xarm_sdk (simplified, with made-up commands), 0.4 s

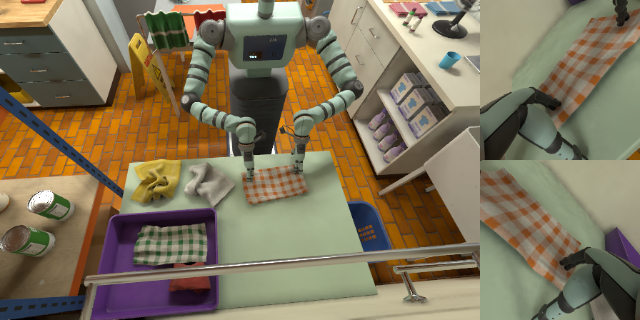R 576 -100 857, -5 0 -100, 100 0 -5, 81, tips 13 -10 103, 18 88 104, 3 90 105. L 555 108 857, -5 1 -100, -100 -1 5, 81, tips 12 10 103, 18 -86 105, 3 -89 105. Base. Camera 1021 -183 1716, -50 5 -86, 7 100 1
right.set_servo_cartesian([575.7, -100.1, 856.9, -177.3, 0.0, 90.0])
right.set_gripper_position(850)
right.move_thumb(12.8, -9.8, 103.5)
right.move_index(17.9, 88.4, 104.5)
right.move_middle(3.2, 89.7, 105.3)
left.set_servo_cartesian([554.7, 108.3, 857.3, 177.0, 0.5, -89.7])
left.set_gripper_position(850)
left.move_thumb(12.4, 9.8, 103.4)
left.move_index(18.1, -85.5, 105.4)
left.move_middle(3.3, -89.2, 105.1)
base.move(0.0, 0.0, 0.0)

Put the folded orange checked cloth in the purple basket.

right.set_servo_cartesian([550.2, -100.6, 856.4, -177.1, -0.1, 90.0])
right.set_gripper_position(846)
right.move_thumb(13.2, -9.2, 103.5)
right.move_index(17.3, 88.7, 104.4)
right.move_middle(4.0, 87.8, 105.3)
left.set_servo_cartesian([534.2, 108.5, 856.5, 176.7, 0.5, -89.7])
left.set_gripper_position(848)
left.move_thumb(12.4, 9.9, 103.6)
left.move_index(18.2, -87.9, 104.5)
left.move_middle(3.5, -88.3, 105.9)
base.move(0.1, 0.0, 0.0)
